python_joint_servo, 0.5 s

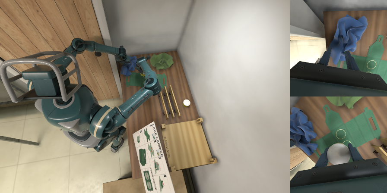R joints 101 21 -124 76 -82 53 43, 592 -131 141, 25 4 -97, 17 -99 1, 58. L joints 96 4 -127 61 -82 60 -98, 601 73 110, 23 13 -96, 43 -90 -2, 44. Torso joints 427. Base. Camera -24 -460 1179, 37 18 -91, 51 -86 4
right.servo_j([1.764, 0.373, -2.168, 1.331, -1.437, 0.927, 0.755])
right.gripper.move(0.058)
left.servo_j([1.674, 0.072, -2.210, 1.060, -1.436, 1.052, -1.712])
left.gripper.move(0.044)
torso.move(0.427)
base.move(0.000, 0.000, 0.000)

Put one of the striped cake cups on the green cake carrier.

right.servo_j([1.482, 0.195, -2.126, 0.827, -1.389, 0.875, 0.567])
right.gripper.move(0.055)
left.servo_j([1.672, 0.073, -2.212, 1.063, -1.442, 1.045, -1.706])
